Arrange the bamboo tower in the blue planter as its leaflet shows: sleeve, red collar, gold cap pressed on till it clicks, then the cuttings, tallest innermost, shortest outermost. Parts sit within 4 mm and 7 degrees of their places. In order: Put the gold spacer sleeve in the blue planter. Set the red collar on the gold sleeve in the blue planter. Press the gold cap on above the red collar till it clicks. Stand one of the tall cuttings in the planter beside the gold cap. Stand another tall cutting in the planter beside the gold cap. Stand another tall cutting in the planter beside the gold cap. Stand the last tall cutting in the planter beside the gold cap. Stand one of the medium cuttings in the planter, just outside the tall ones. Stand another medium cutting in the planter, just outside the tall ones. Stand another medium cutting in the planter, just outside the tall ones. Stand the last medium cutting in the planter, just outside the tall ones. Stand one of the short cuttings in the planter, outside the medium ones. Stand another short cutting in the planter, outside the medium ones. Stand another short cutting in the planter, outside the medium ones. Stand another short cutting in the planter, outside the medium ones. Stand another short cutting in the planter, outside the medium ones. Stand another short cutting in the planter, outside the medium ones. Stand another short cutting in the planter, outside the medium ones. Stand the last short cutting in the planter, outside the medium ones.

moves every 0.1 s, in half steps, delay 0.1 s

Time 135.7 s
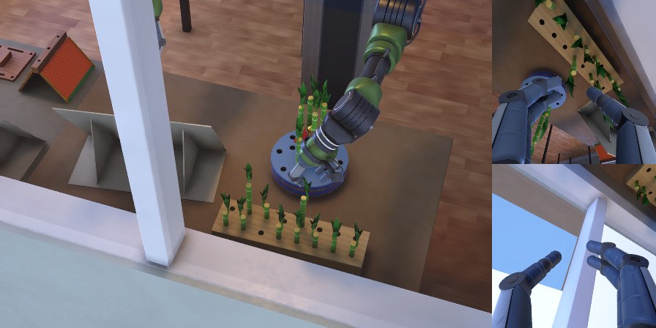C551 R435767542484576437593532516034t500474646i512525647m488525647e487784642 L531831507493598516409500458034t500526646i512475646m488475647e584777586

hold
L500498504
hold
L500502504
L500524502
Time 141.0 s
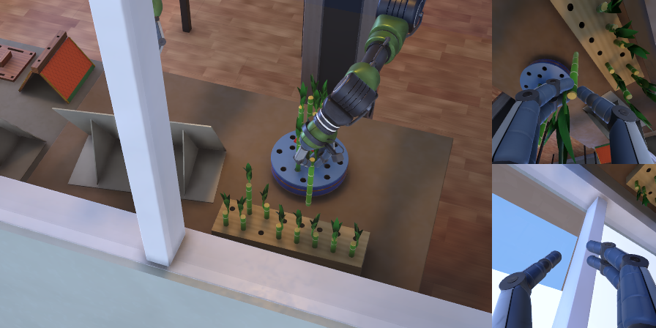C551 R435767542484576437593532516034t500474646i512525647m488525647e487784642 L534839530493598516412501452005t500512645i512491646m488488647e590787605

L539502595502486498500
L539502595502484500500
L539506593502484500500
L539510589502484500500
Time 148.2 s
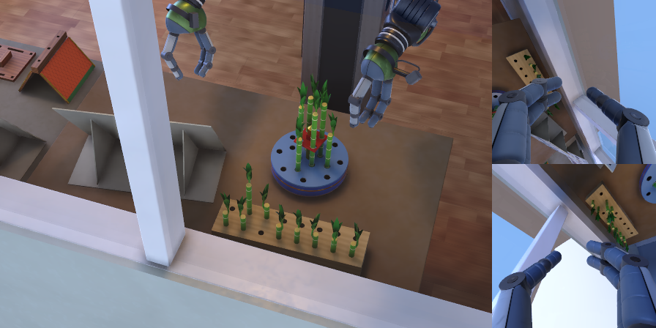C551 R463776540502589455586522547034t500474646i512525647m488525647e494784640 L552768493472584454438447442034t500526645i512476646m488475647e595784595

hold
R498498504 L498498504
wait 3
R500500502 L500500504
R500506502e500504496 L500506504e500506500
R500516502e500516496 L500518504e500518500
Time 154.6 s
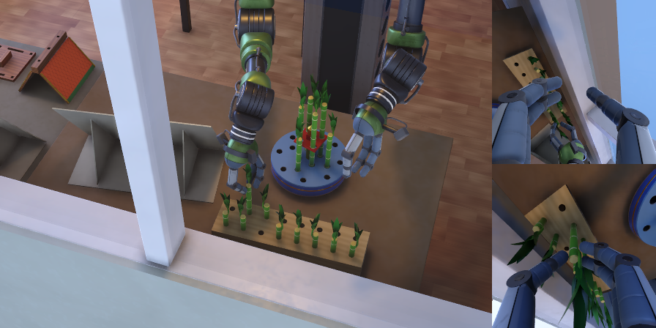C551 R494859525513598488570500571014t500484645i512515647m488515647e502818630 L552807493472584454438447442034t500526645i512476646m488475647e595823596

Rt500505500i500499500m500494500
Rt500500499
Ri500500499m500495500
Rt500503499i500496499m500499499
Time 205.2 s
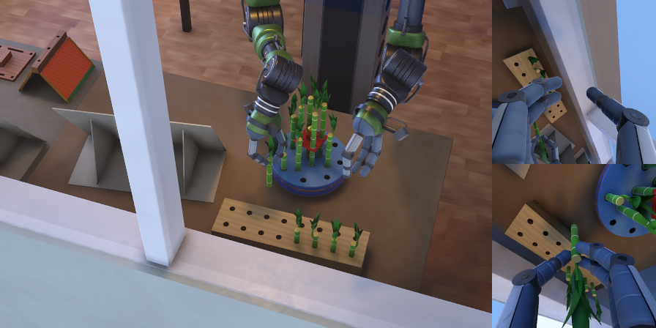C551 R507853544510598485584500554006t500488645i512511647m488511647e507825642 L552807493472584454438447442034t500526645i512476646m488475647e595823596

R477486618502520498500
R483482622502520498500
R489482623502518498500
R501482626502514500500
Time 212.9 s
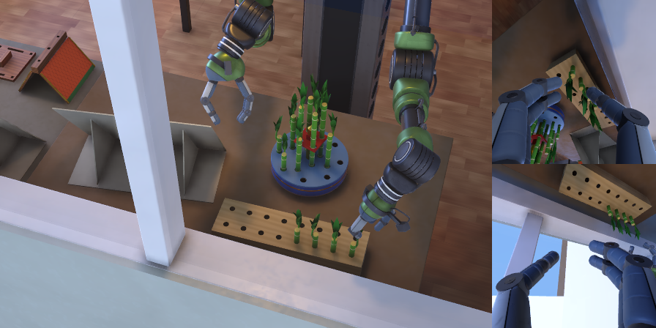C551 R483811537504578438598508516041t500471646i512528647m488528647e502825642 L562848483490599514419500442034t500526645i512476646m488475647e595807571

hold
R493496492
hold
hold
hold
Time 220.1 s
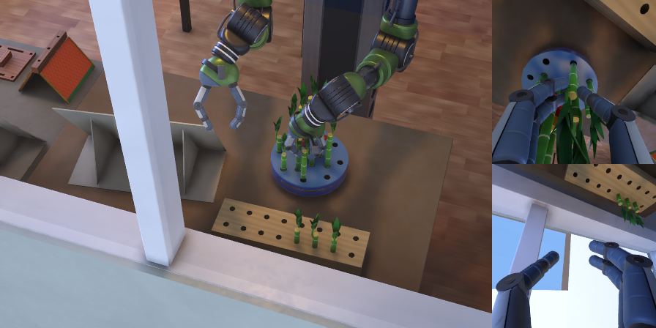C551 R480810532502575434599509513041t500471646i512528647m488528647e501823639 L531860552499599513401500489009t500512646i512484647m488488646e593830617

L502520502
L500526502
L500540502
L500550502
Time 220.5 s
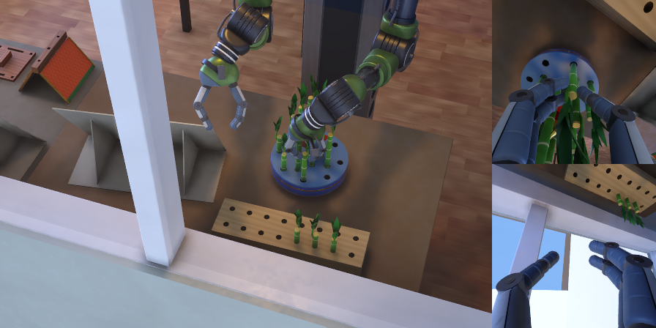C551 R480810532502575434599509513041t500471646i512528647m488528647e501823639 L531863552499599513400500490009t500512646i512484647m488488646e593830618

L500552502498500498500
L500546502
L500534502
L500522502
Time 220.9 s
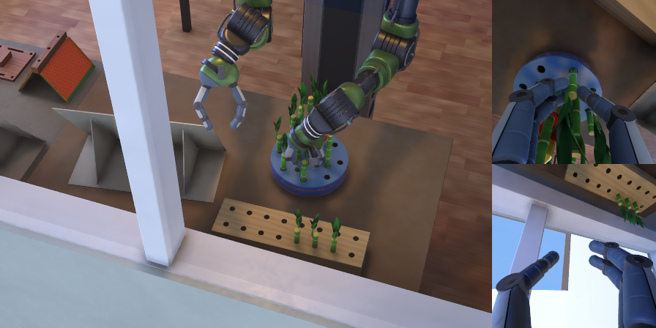C551 R480810532502575434599509513041t500471646i512528647m488528647e501823639 L531871552500599512400501490009t500512646i512484647m488488646e594831619

hold
L502504502
hold
hold
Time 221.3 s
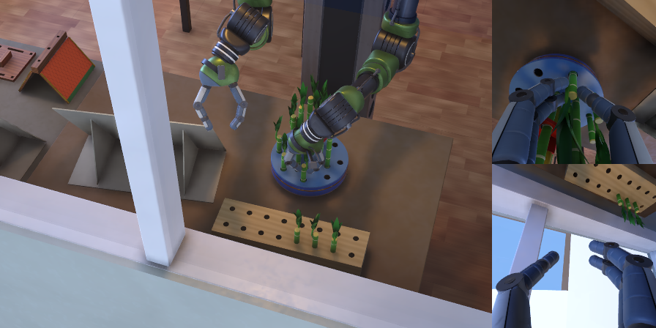C551 R480810532502575434599509513041t500471646i512528647m488528647e501823639 L531874552500599512400501490009t500512646i512484647m488488646e595831620

L500500502
Lt500498499m500501500
Lt500499500i500501500m500501500
Lt500501500i500499500m500499500
Lt500503500i500498500m500498500
Lt500504500i500496500m500496500
Lt500505500i500495500m500495500
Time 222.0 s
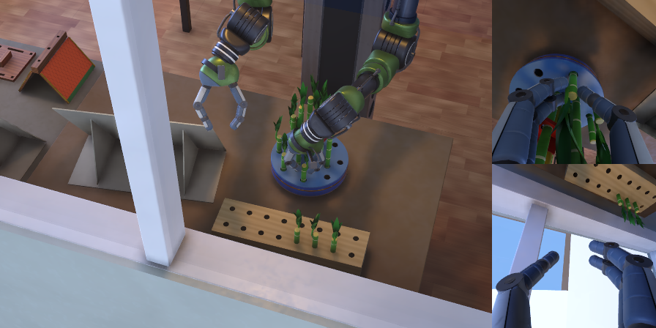C551 R480810532502575434599509513041t500471646i512528647m488528647e501823639 L531874552500599512400501490012t500514646i512483647m488487647e595831620

L500498502t500505500i500497500
Li500501500
hold
hold
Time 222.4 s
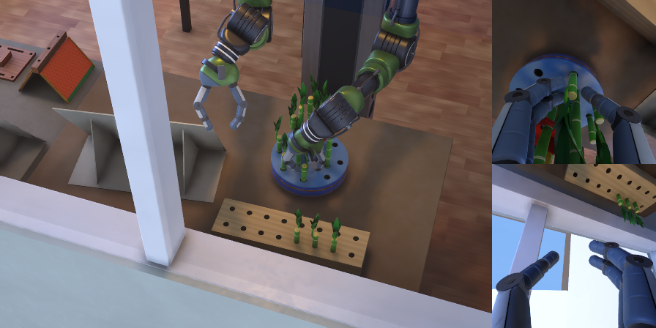C551 R480810532502575434599509513041t500471646i512528647m488528647e501823639 L531874552500599512400501490020t500519646i512480647m488482647e595831620

L502486494t500504500i500497500m500496500
L503474486t500507500i500493500m500493500
L502458476
L502450474
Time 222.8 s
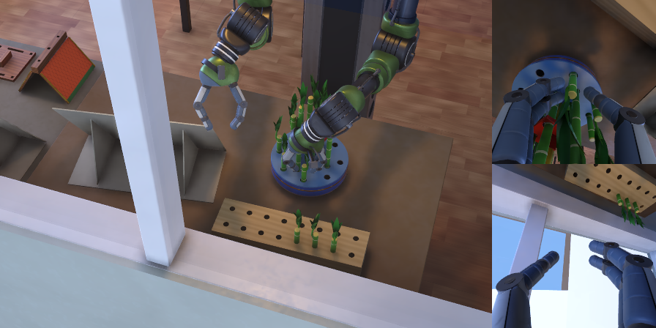C551 R480810532502575434599509513041t500471646i512528647m488528647e501823639 L531872551500599512400501490028t500524646i512478647m488478647e594831619

L502444474
L504444476
L504448476500498498500
L506454473500496498500
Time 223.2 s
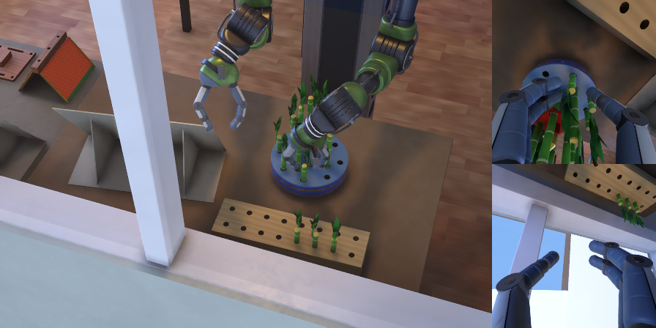C551 R480810532502575434599509513041t500471646i512528647m488528647e501823639 L532863546500599512400501490034t500526646i512475647m488475647e592829614

L512460451502490496500
L525464426504482496500
L536464393506474496500
L547464374508468497500
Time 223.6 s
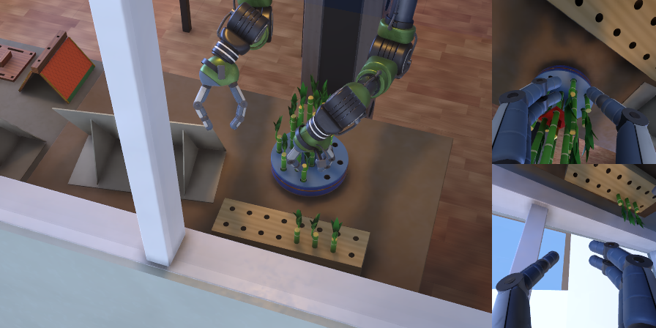C551 R480810533502575434599509513041t500471646i512528647m488528647e501823639 L534856537501599513401503483034t500526646i512475647m488475647e589827607

L548456364508466501500
L548450362507464508500
L546454362503464510500
L546464364501462510500
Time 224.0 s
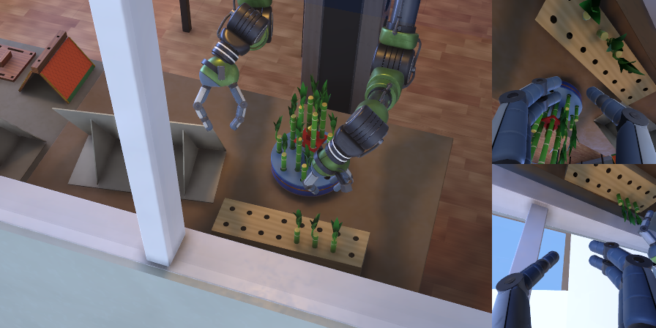C551 R480810532502575434599509513041t500471646i512528647m488528647e501823639 L542849513496598518407503464034t500526646i512475647m488475647e588819590

L543484376496464506500
L538498395494468502500
L529510426494478498500
L519510452494486496500
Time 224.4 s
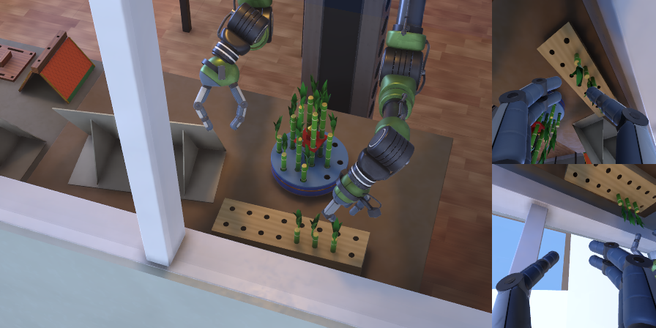C551 R480810532502575434599509513041t500471646i512528647m488528647e501823639 L549846492489598516416500446034t500526646i512475647m488475647e590810576

L508508479496492496500
hold
hold
L498498502
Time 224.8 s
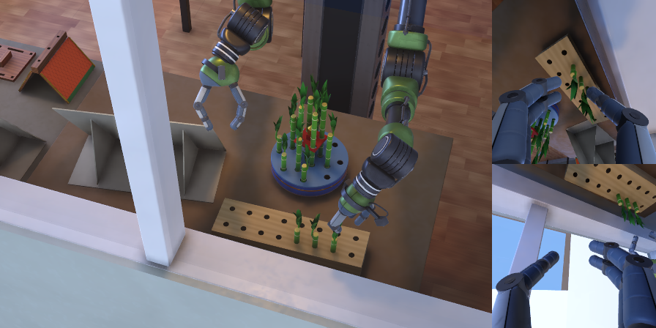C551 R480810532502575434599509513041t500471646i512528647m488528647e501823639 L551848487490598514419500441034t500526646i512475647m488475647e590808573

L500498502
L500502502
L500524502
L500548502
L496572506
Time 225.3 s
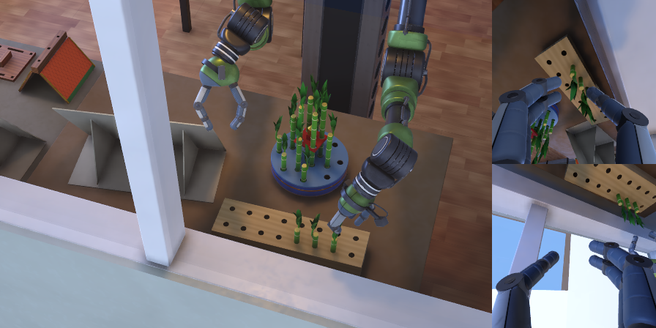C551 R480810532502575434599509513041t500471646i512528647m488528647e501823639 L551849487490598514419500441034t500526646i512475647m488475647e590808573

L493582513t500498500i500501500
L488584521t500497499i500503499m500502500
L484578525t500496500i500504500m500503500
L482566527t500495500i500506500m500505500
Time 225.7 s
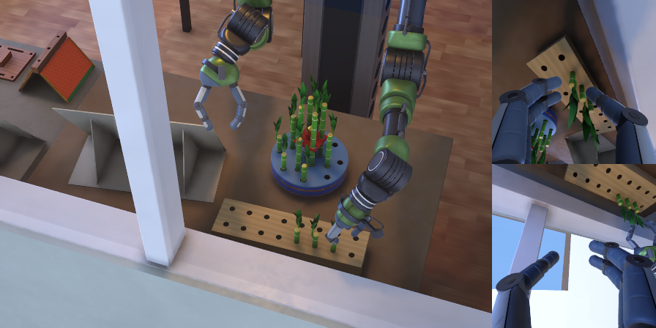C551 R480810532502576434599509513041t500471646i512528647m488528647e501823639 L550862489490598514419500442032t500525646i512475647m488475647e590810575

L482554527t500498500i500502500m500501500
L484538523t500497499i500502499m500502499
L489528519t500498500i500502500m500502500
L495516512t500497500i500502500m500502500
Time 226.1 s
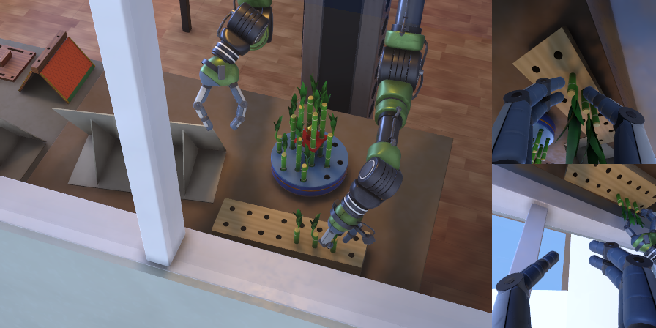C551 R480810532502575434599509513041t500471646i512528647m488528647e501823639 L547873493490598514419500442025t500521645i512480647m488479646e589812579

Lt500498500i500502500
Lt500499500i500501500
Lt500498500i500502500m500501500
Lt500497500i500503500m500503500
Lt500495500i500505500m500505500
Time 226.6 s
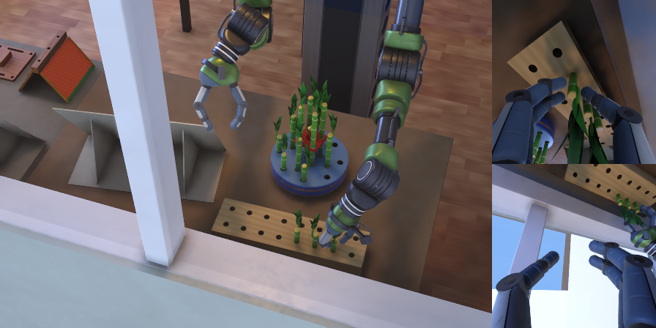C551 R480810532502575434599509513041t500471646i512528647m488528647e501823639 L546875494490598514419500441019t500518645i512482647m488481646e589813580

Lt500495500i500505500
Lt500495500i500505500m500505500
Lt500495500i500505500m500505500
Lt500495500i500505500m500505500
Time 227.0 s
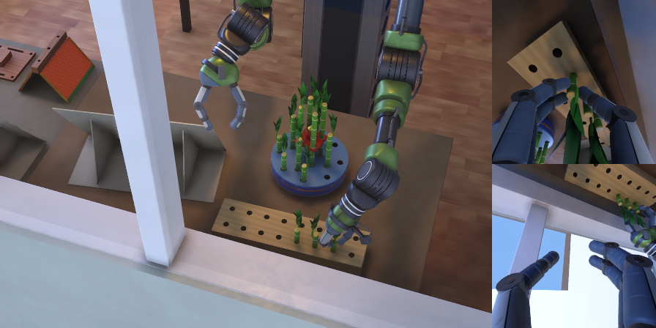C551 R480810532502575434599509513041t500471646i512528647m488528647e501823639 L546875494490598514419500441008t500512645i512487647m488486646e589813580

Lt500499500i500505500m500505500
Lt500499499i500501499m500501499
Lt500497499i500501499m500502499
Lm500501499
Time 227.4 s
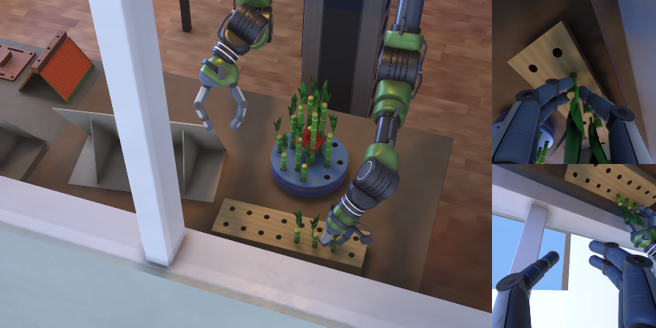C551 R480810532502575434599509513041t500471646i512528647m488528647e501823639 L546875494490598514419500441005t500512646i512490647m488488647e589813580

Lt500497499
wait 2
L496492502
L496484502
L496468502
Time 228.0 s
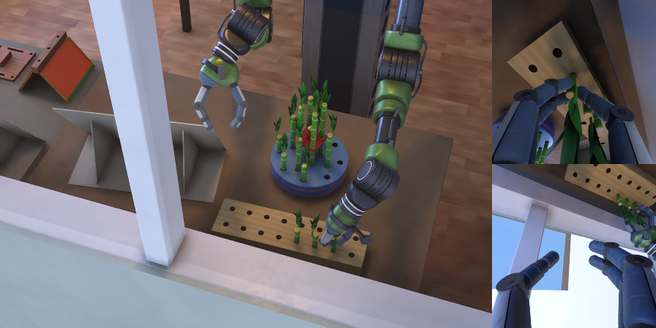C551 R480810532502575434599509513041t500471646i512528647m488528647e501823639 L546875494490598514419500441005t500510646i512489647m488487647e589813580

L498450502
L498432502
L498420502
L498426502
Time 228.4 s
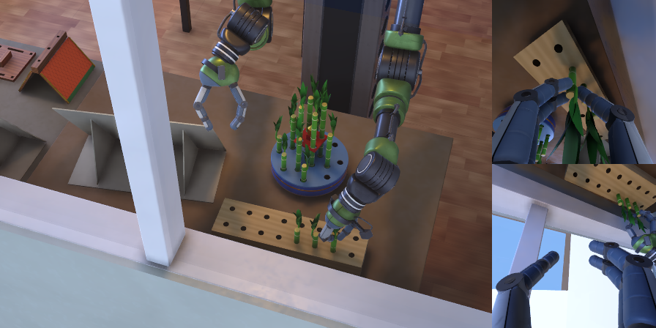C551 R480810532502575434599509513041t500471646i512528647m488528647e501823639 L546868494490599514419500441005t500510646i512489647m488487647e589813580

L500442502
L500466502
hold
hold
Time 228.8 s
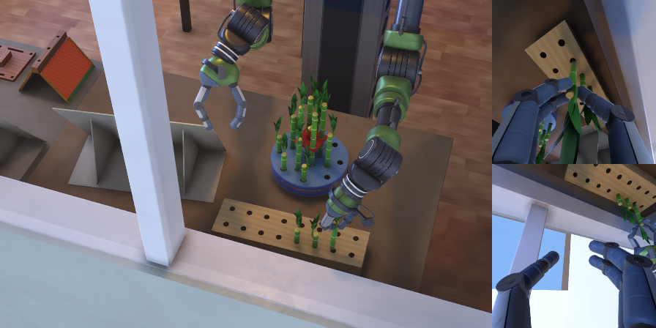C551 R480810532502575434599509513041t500471646i512528647m488528647e501823639 L546857494490599514419500441005t500510646i512489647m488487647e589813580

hold
L505496508
L509492515
L514488529500502498500
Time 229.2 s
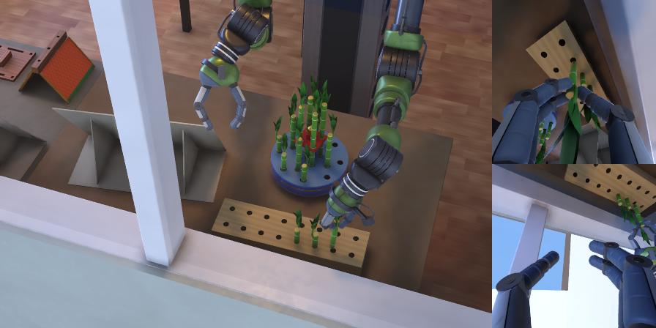C551 R480810532502575434599509513041t500471646i512528647m488528647e501823639 L546857494490598514419500442005t500510646i512489647m488487647e589813580

L517484545500504498500
L513486565500508498500
L508488582502510498500
L499494598502512498500
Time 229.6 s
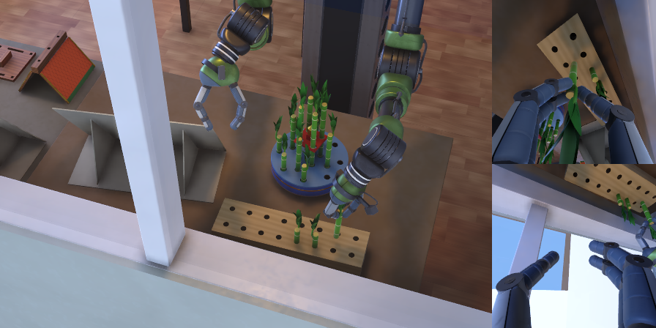C551 R480810532502575434599509513041t500471646i512528647m488528647e501823639 L549855502491599514417500444005t500510646i512489647m488487647e590817585

L494500607502512496500
L491506615502512496500
L493512619502510496500
L493514623502510498500
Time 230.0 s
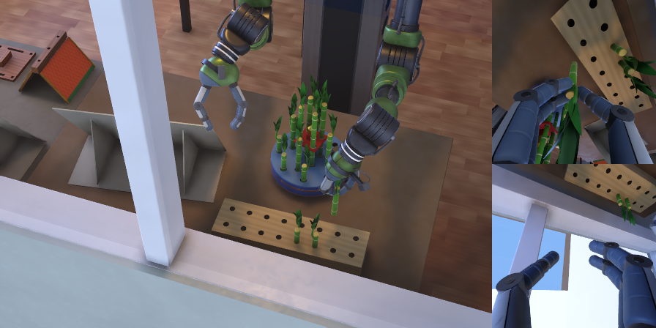C551 R480810532502575434599509513041t500471646i512528647m488528647e501823639 L548855520494599515414502450005t500510646i512489647m488487647e592824598

L495516623502510498500
L497514619502510500500
L498512610502508500500
L499510594502506500500
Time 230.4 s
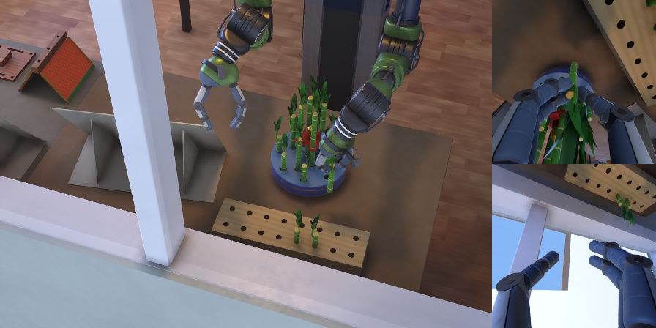C551 R480810532502575434599509513041t500471646i512528647m488528647e501823639 L547858541496599515411503455005t500510646i512489647m488487647e596830614

L500508576
L500506554
L501506536
hold
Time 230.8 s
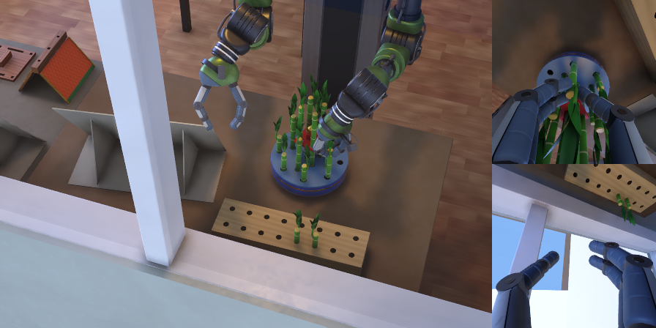C551 R480810532502575434599509513041t500471646i512528647m488528647e501823639 L547859553496599516410504457005t500510646i512489647m488487647e600832625

hold
hold
L500498502
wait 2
L500504502
L500512502
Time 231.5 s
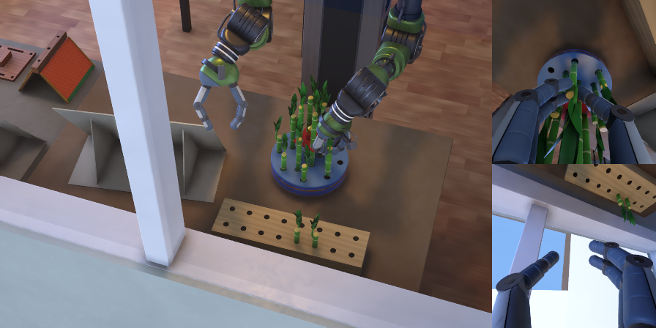C551 R480810532502575434599509513041t500471646i512528647m488528647e501823639 L547860554496599516410504456005t500510646i512489647m488487647e600832627

L500520502
L500528502
L500540502498500500500
L500550502
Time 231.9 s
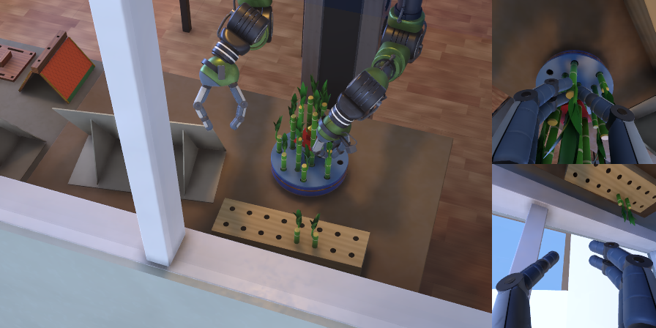C551 R480810532502575434599509513041t500471646i512528647m488528647e501823639 L547864554496599516410504456005t500510646i512489647m488487647e601832628

L500552502496500500500
L500546504
L500534502496500502500
L500522502
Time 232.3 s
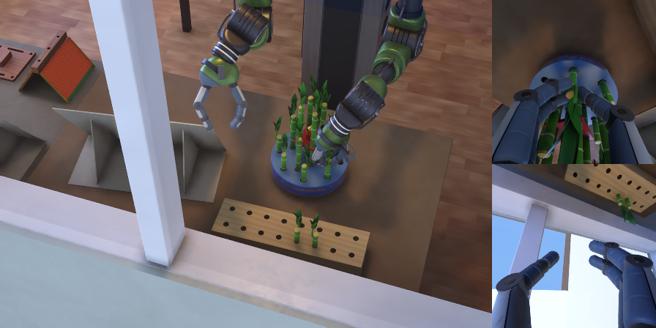C551 R480810532502575434599509513041t500471646i512528647m488528647e501823639 L547872554496599515410503456005t500510646i512489647m488487647e602832630

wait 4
Lt500499500i500501500m500501500
Lt500501500i500499500m500499500
Lt500502500i500498500m500498500
Lt500504500i500496500m500496500
Lt500505500i500495500m500495500
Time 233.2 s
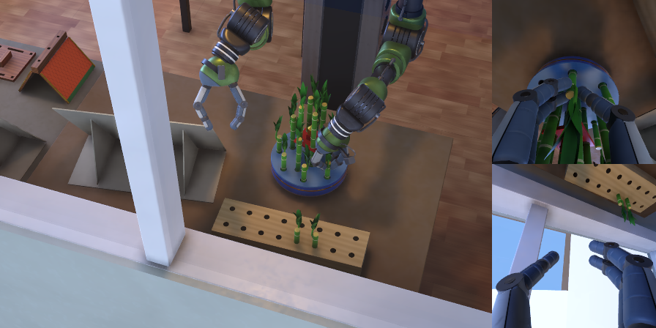C551 R480810532502575434599509513041t500471646i512528647m488528647e501823639 L547874554495599514410502456007t500512646i512488647m488486647e603832631

Lt500507500i500494500m500494500
Lm500498500
hold
hold
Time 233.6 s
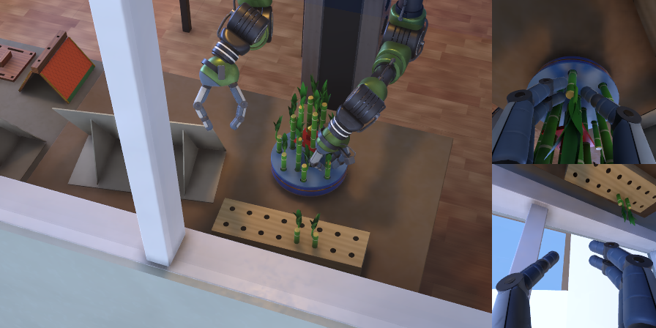C551 R480810532502575434599509513041t500471646i512528647m488528647e501823639 L547874554495599514410502456020t500519646i512482647m488482647e603832631

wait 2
L504486494t500507500i500493500m500493500
R500500502 L507474487
L510458479
L512452477
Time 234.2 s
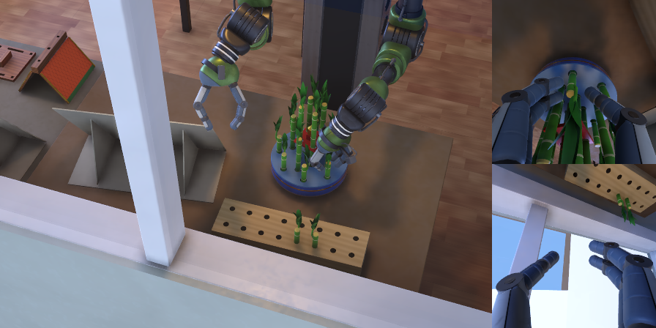C551 R480810532502575434599509513041t500471646i512528647m488528647e501823639 L548872553495599514410502456031t500525646i512477647m488477647e602832630

L512446475
L512444477500502498500t500504500i500496500m500496500
L508446479496508496500
L505454482489516493500
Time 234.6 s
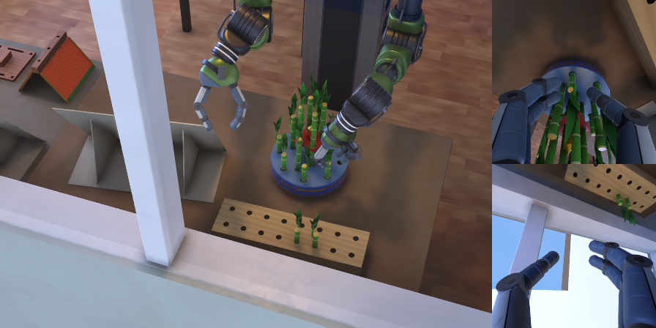C551 R480810532502575434599509513041t500471646i512528647m488528647e501823639 L550863549496599514410502457037t500528646i512474647m488474647e600832626

L502462478477532488500
L500470474467544482500
L496472470458556479500
L493476466456562477500
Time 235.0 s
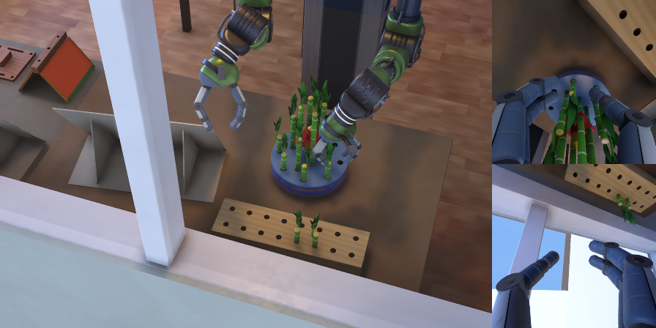C551 R480810532502575434599509513041t500471646i512528647m488528647e501823639 L550857544505600500403504475041t500530646i512471647m488472647e599831622

L487476465456564477500
L485476465456564475500
L484474467456564475500
L482470467456566475500
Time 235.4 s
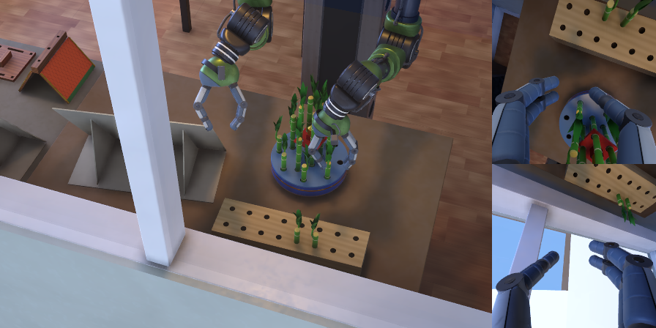C551 R480810532502575434599509513041t500471646i512528647m488528647e501823639 L548853537513595470402516510041t500530646i512471647m488472647e597831621

L482468469456566473500
L482464469456564473500
L482464469456564471500
L482460467456562471500
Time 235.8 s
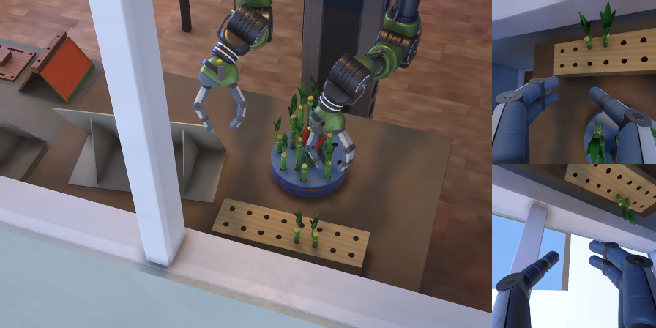C551 R480810532502575434599509513041t500471646i512528647m488528647e501823639 L545847530510581442416538539041t500530646i512471647m488472647e596831622

L484460467456562469500
L485460465455562467500
L487460463455560467500
L487462461455560465500
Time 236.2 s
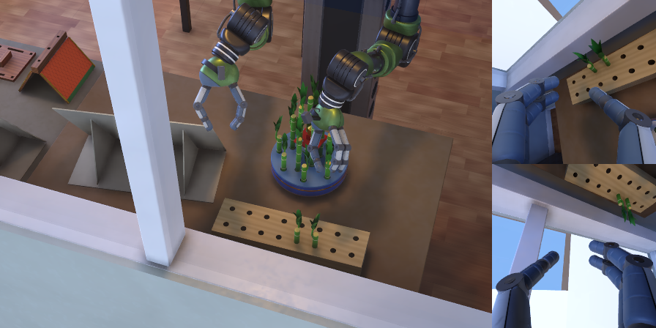C551 R480810532502575434599509513041t500471646i512528647m488528647e501823639 L542840524497562422443563552041t500530646i512471647m488472647e597831623

L487464461455558465500
L487466461453558463500
L487468463453558463500
L487468465455558461500
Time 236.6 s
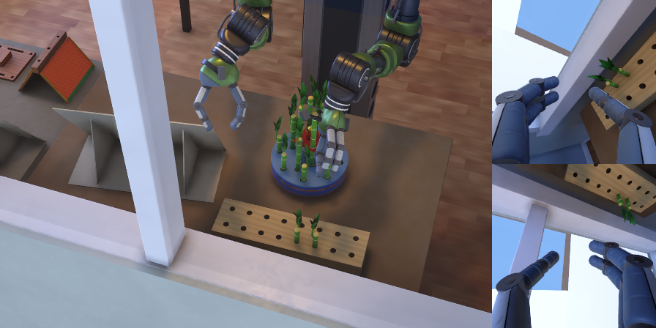C551 R480810532502575434599509513041t500471646i512528647m488528647e501823639 L539833516479542412476585546041t500530646i512471647m488472647e597832624

L486470469455558459500
L486470471455556459500
L484474475455556459500
L484474475455554457500
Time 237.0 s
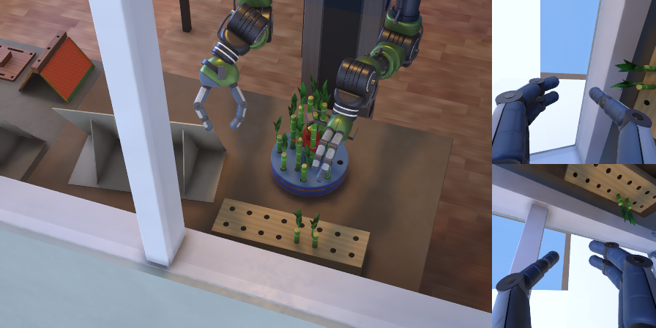C551 R480810532502575434599509513041t500471646i512528647m488528647e501823639 L536828510456526414511597524041t500530646i512471647m488472647e598832623

L486474477455554457500
L488474479457552457500
L493476482461546461500
L493480486465538466500
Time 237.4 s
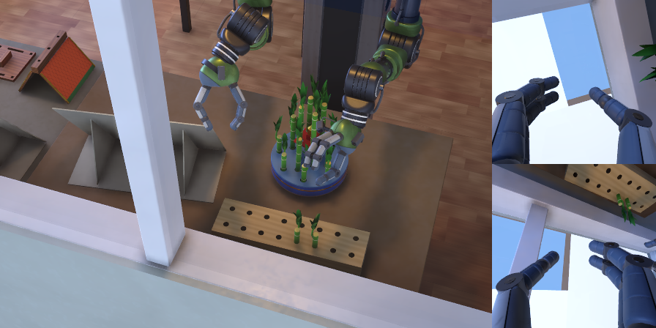C551 R480810532502575434599509513041t500471646i512528647m488528647e501823639 L533824506436519426537592491041t500530646i512471647m488472647e598831621

L495484490474528476500
L498490494483518483500
L500494498
L500498502496502496500
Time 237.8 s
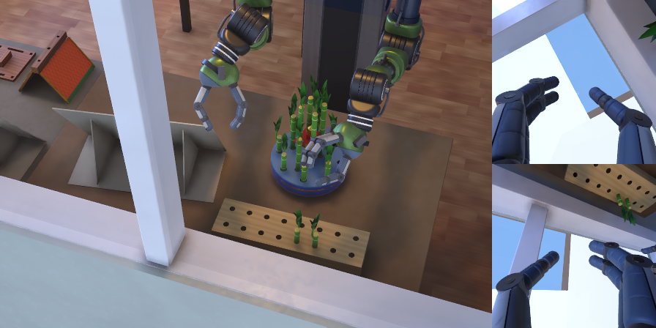C551 R480810532502575434599509513041t500471646i512528647m488528647e501823639 L533821504427518435547583471041t500530646i512471647m488472647e597831619

hold
hold
hold
R498498502 L500496502
R498488502e500488498 L500488502e500488498
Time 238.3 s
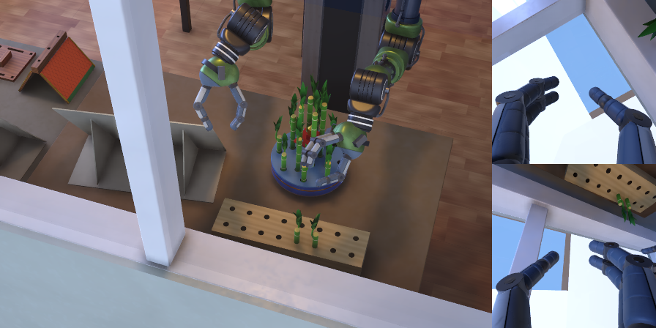C551 R480810532502575434599509513041t500471646i512528647m488528647e501823639 L533821504427518434548583470041t500530646i512471647m488472647e597831619

R500472502e500472498 L500470502e500472498
R500452502e500454496 L500452502e500456496
R500442504e500446496 L500442502e498448496
R500442504e500444496 L500442504e500446496
